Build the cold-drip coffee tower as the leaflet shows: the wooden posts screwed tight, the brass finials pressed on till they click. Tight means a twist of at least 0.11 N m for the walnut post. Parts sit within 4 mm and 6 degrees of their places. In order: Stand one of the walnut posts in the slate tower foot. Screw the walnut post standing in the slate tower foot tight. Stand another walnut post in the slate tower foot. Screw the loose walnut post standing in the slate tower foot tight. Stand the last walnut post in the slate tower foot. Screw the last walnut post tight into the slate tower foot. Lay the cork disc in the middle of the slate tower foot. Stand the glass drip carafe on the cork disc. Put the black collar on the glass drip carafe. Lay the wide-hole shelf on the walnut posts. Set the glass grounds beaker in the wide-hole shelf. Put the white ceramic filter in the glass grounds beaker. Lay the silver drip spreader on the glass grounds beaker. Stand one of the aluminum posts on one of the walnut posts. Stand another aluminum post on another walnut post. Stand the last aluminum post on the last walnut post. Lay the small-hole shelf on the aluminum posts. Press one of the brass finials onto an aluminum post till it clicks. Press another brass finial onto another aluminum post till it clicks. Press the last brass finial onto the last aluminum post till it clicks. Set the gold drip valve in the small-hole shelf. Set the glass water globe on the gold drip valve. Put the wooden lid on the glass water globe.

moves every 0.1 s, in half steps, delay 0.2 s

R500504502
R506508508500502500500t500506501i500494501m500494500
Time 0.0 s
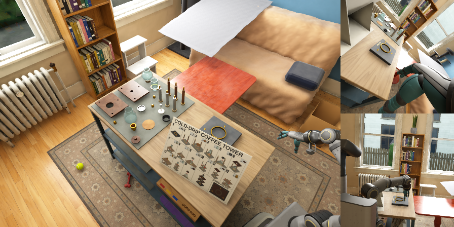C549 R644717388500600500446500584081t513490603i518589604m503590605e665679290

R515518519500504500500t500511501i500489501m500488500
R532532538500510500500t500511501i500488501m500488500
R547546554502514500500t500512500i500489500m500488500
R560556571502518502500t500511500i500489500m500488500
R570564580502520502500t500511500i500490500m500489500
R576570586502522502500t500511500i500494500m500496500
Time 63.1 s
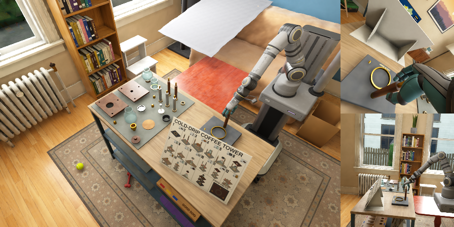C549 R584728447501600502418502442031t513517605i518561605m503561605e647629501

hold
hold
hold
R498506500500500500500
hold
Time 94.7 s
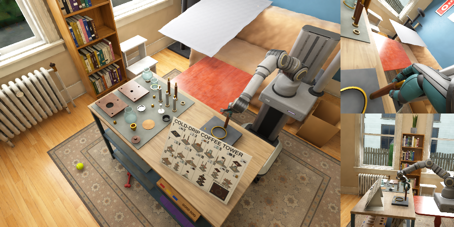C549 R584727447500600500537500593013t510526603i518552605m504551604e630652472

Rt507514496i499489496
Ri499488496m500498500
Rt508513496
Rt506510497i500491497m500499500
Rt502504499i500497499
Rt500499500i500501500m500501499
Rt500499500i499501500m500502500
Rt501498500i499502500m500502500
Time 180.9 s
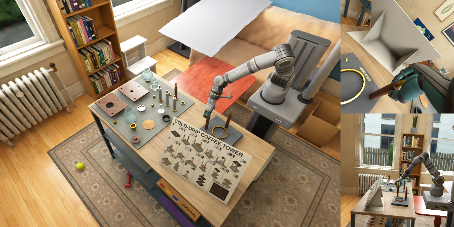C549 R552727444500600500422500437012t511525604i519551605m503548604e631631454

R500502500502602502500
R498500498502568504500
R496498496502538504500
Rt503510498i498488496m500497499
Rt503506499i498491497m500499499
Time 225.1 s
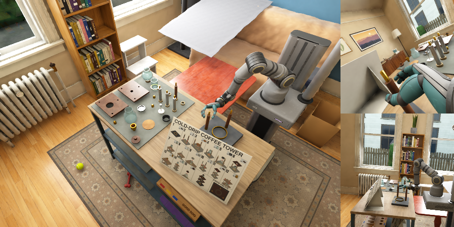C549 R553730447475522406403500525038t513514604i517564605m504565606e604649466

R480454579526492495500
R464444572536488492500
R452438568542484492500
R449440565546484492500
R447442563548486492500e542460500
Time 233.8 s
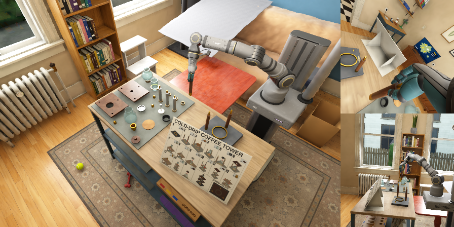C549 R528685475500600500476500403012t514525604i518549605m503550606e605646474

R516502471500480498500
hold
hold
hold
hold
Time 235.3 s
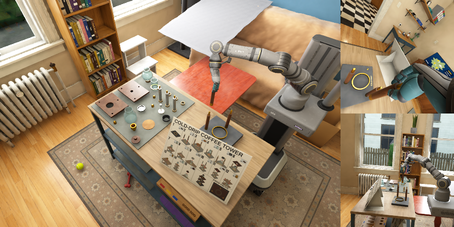C549 R561684454500600500491500400012t514525604i518549605m503550606e634646457

Rt500513496i499493498m501492496 B499506496
B500504491
B499508484
B498513477
B498518469
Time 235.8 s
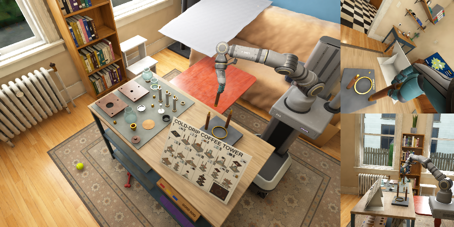C549 R564685455500600500488500401012t514524604i518549605m504550606e638646455

B498522462
B498525455
B498529448
B498532442
B498535436
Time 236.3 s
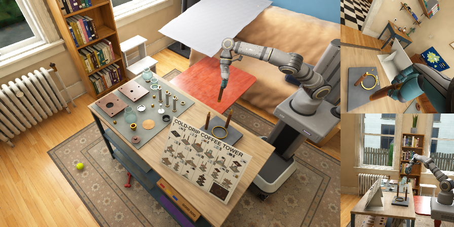C549 R572685466500600500475500403012t514524604i518549605m504550606e645646457

B498538431
B497542426
B497544422
B497546419
B498547416
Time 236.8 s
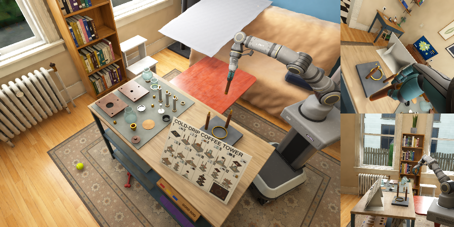C549 R588685483500600500452500412012t514524604i518549605m504550606e656646457

B498549413
B498550410
B498551409
B498551408
B498552408
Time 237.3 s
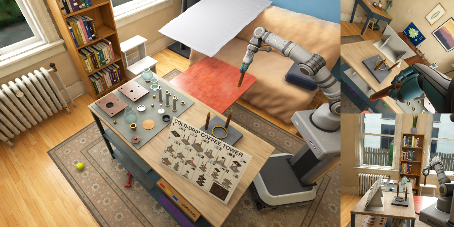C549 R613685499500600500428500431012t514524604i518549605m504550606e670646453

B498551408
B498551410
B498549412
B497548414
B497546417
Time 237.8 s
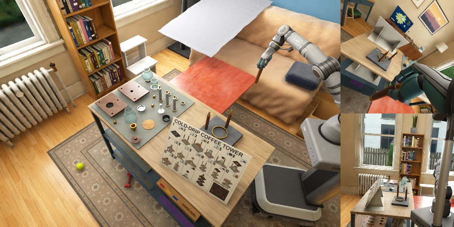C549 R642685506500600500410500457012t514524604i518549605m504550606e682646445

B498545420
B498543424
B498540429
B497536434
B498533440
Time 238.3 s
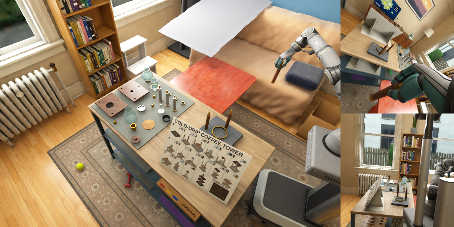C549 R669685505500600500401500483012t514524604i518549605m504550606e691646435

B498530446
B498527452
B498523458
B498519466
B498515473
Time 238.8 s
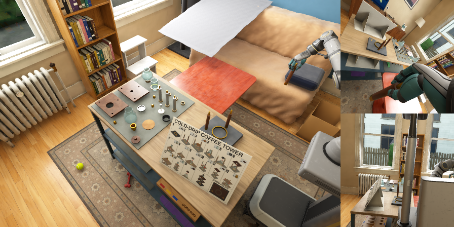C549 R686685500500600500400500501012t514524604i518549605m504550606e695646427

B499511480
B499507487
B500504495
B500509498
B501521497
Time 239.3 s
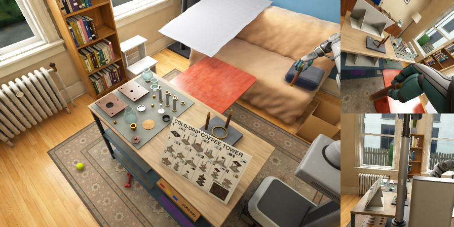C549 R691685497500600500400500508012t514524604i518549605m504550606e695646424

B501536494
B502549492
B502559490
B503565489
B503566488
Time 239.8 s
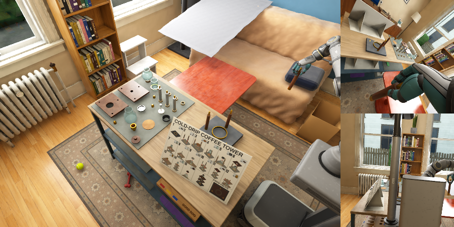C549 R681685485500600500400500510012t514524604i518549605m504550606e683645412

B503564488
B502559489
B501550491
B501537494
B501522496
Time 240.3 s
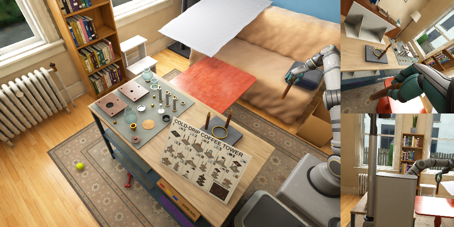C549 R663685465500600500401500514012t514524604i518549605m504550606e663646392

hold
B500502500
B500501500
B501503500
B502504500
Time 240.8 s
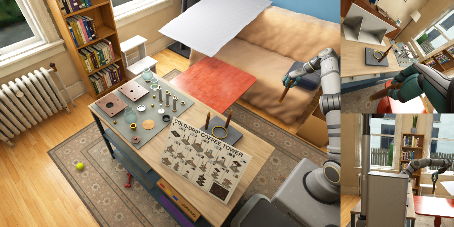C549 R660685462500600500401500514012t514524604i518549605m504550606e659646388

B502505500
B502506500
B502507500
B502508499
B503509499
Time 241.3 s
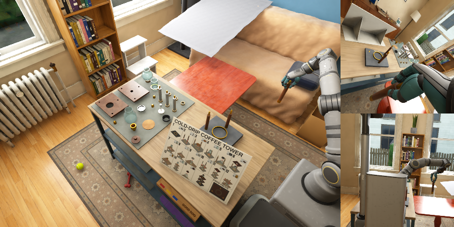C549 R657685461500600500401500514012t514524604i518549605m504550606e656646387

B503510499
B503510500
B503510500
B503511500
B504511499
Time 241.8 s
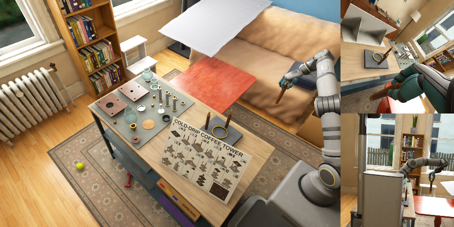C549 R653685458500600500401500514012t514524604i518549605m504550606e652646385

B504511499
B504511499
B503511499
B503511499
B503510500
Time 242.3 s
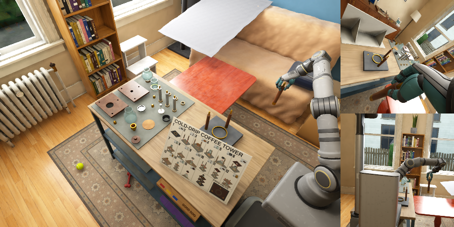C549 R648685456500600500401500515012t514524604i518549605m504550606e647646383

B503510500
B503509500
B502508499
B502507499
B502506500
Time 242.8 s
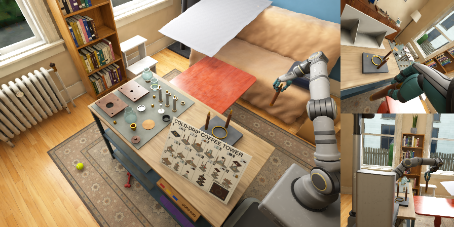C549 R644685454500600500401500515012t514524604i518549605m504550606e642646381

B502506500
B501504500
B501503500
hold
B500501500
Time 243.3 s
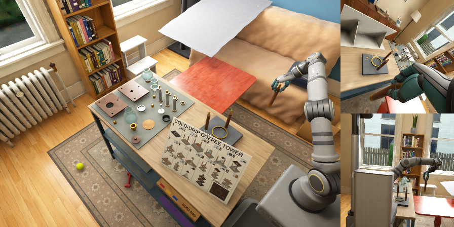C549 R641685453500600500401500515012t514524604i518549605m504550606e640646380

hold
hold
hold
hold
hold
hold
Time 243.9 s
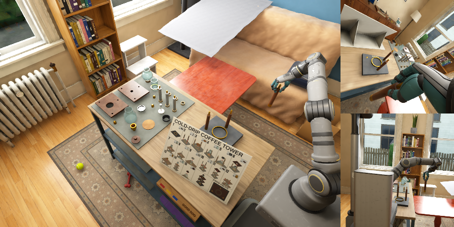C549 R641685453500600500401500515012t514524604i518549605m504550606e640646379

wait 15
Rt501513496i499493497
hold
hold
B498504504
B493514515
B488525527
B486528530
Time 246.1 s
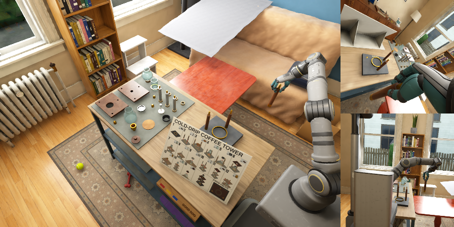C549 R640685452500600500401500514012t514524605i518549605m504550605e638646377

B490521522
hold
hold
hold
hold
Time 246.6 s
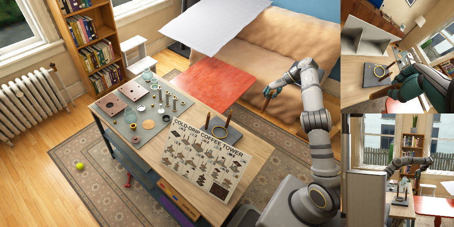C549 R627684440500600500400500507012t514524604i518549605m504550605e631646368

hold
hold
hold
R493508482500494500500
R484516459500486500500
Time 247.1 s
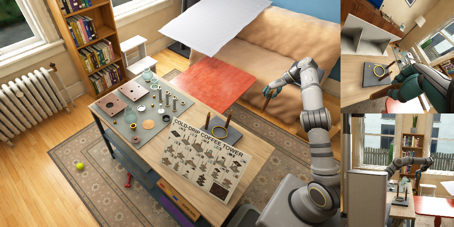C549 R627685441500600500400500507012t514524604i518549605m504550605e631646368

R468528430500474500500
R453536409500464500500
R439542403500456500500
R427546406498452500500
R418546422498448500500
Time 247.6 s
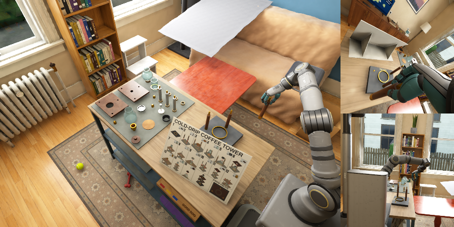C549 R621690429500600501400500491012t514524604i518549605m504550605e624638360

R411546437498448500500
R404544457500446500500
R401544471498448500500
R401544481498448500500
R407542487500448500500
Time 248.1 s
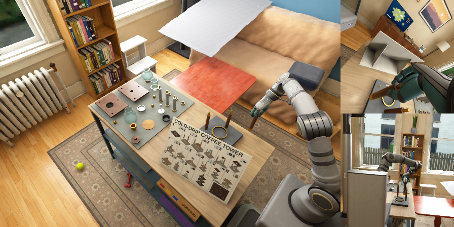C549 R603698416500600500410500456012t514524605i518549605m504550605e617637355

R416544490500448500500
R426544492500448500500
R440544493500448500500
R450544495500448500500
R460544496500448500500
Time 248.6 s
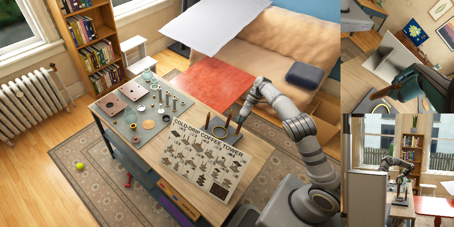C549 R587706414500600500431500428012t514524605i518549605m504550605e610646360

R468546496500450502500
R474552497500452502500
R480558497500458502500
R486560499500470500500
R492554500
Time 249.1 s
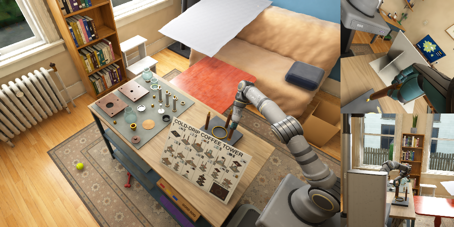C549 R580716414500600500459500409012t514524605i518549605m504550605e606656364

R498538500
hold
hold
Rt500514496i499494498m500493497
hold
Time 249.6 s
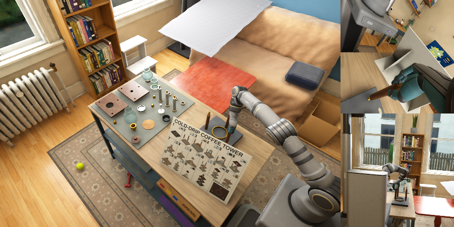C549 R579723413500600499466500406012t514524605i518549605m504550605e605661366

hold
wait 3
R502502502
R506506504
R508508506
R508510504
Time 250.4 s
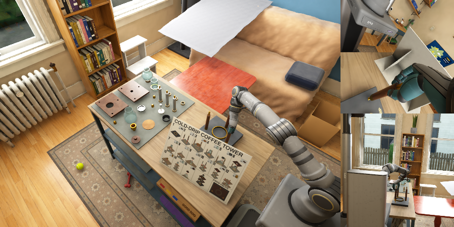C549 R579723414500600500466500406012t514524604i518549605m504550605e605661366

R504508504
R502508502
R500508500
R500510500t499514496
R500512500
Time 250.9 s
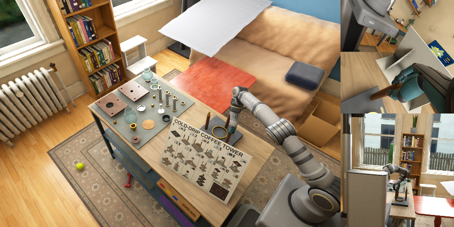C549 R580724414500600500466500406012t514524604i518549605m504550605e605662367

R500516500
R502516500
R500516500
R500514500
R500502500
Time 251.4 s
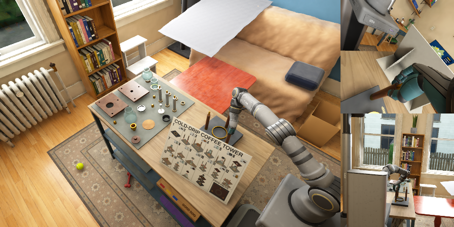C549 R580726414500600500466500406012t513524604i517549605m504550605e605663367

hold
hold
hold
hold
hold
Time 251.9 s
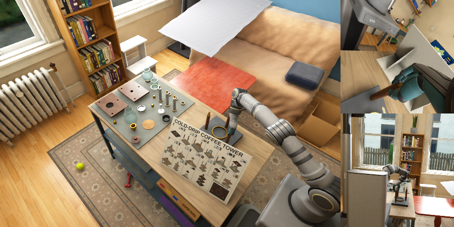C549 R580727414500600500466500406012t513525604i518550605m504550606e605663367

R500502502500506500500
R500502500500542500500
R498502500500584500500
R498502500500618500500
R496500500500636500500
R496500502500640500500
R496500502500640500500
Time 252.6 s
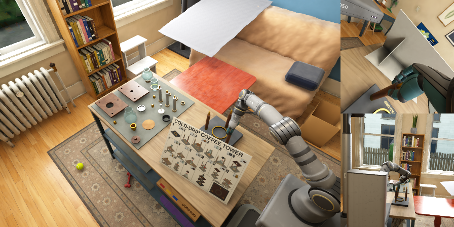C549 R580727414500600500423500436012t513525604i518550605m504550606e605652361

R496502504500640500500
R498502504500640500500
R498502504500640500500
R498502504500640500500
R500502504500640500500
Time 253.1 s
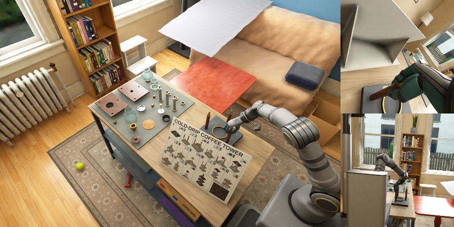C549 R579727414500600499404500526013t514524605i518549605m504550605e606637346

R502502504500638498500e478478417
R502506504500632498500e433516406
R502506504502622498500e378574386
R500500506504598498500e370602387
R500498504506562498500
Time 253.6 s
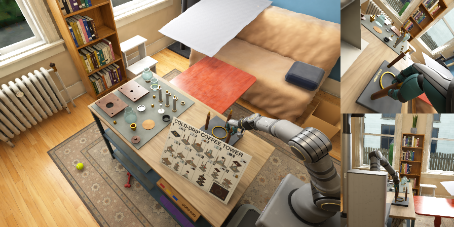C549 R579727415500600497464502593012t513525604i518550605m504550606e598635329

hold
hold
hold
hold
Rt499510497i499495498m500494497
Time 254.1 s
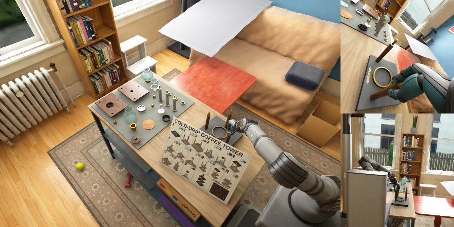C549 R579727415500600500490500600013t513525604i518549605m504551606e587646319

Rt500503499i500498499m500498499
Rt500499500i500501500m500501500
Rt500499500i500501500m500502500
Rt500499500i500502500m500502500
Rt500498500i500503500m500503500
Rt500495500i500507500m500507500
Rt500491500i500511500m500510500
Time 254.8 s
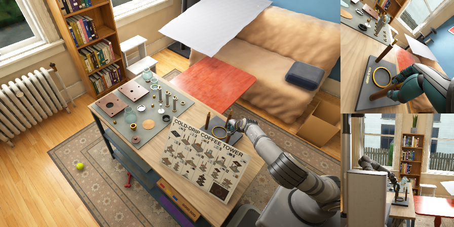C549 R579726415500600500490500599018t513522605i518552605m503553606e587646319

Rt500494500i500509500
Rt500498500
hold
hold
Rm500500499
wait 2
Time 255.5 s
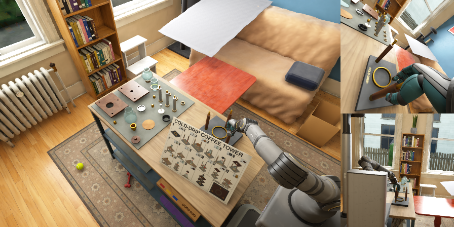C549 R579727415500600500490500599034t513516605i518563605m503563605e587646319

hold
hold
hold
Re512486507
Re519476511
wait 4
Rt500501500i500499500
